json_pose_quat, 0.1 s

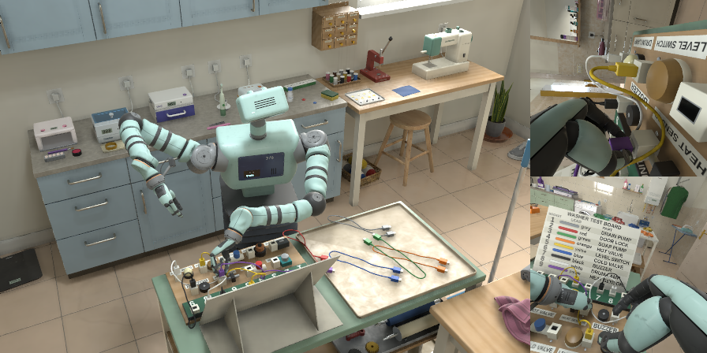R 431 -335 245, 0 50 -86, 100 0 0, 16, tips 12 20 104, 13 59 105, 6 36 62. L 561 -219 59, 61 1 -79, -21 96 -15, 4, tips 9 -29 103, 13 -54 106, 6 -37 55. Base. Camera 1895 -273 1320, -83 13 -55, 17 98 -2
{"right": {"position": [0.431, -0.335, 0.245], "rotation": [0.184, -0.683, -0.682, -0.186], "gripper": 0.016, "thumb": [0.012, 0.020, 0.104], "index": [0.013, 0.059, 0.105], "middle": [0.006, 0.036, 0.062]}, "left": {"position": [0.561, -0.219, 0.059], "rotation": [0.318, -0.127, 0.939, -0.038], "gripper": 0.004, "thumb": [0.009, -0.029, 0.103], "index": [0.013, -0.054, 0.106], "middle": [0.006, -0.037, 0.055]}, "base": [0.000, 0.000, 0.000]}

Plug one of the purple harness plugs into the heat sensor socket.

{"right": {"position": [0.431, -0.335, 0.244], "rotation": [0.183, -0.684, -0.682, -0.186], "thumb": [0.013, 0.020, 0.104], "index": [0.012, 0.060, 0.106], "middle": [0.006, 0.037, 0.062]}, "left": {"position": [0.563, -0.220, 0.061], "rotation": [0.295, -0.124, 0.947, -0.023], "gripper": 0.017, "thumb": [0.014, -0.018, 0.105], "index": [0.013, -0.060, 0.106], "middle": [0.006, -0.036, 0.061]}}
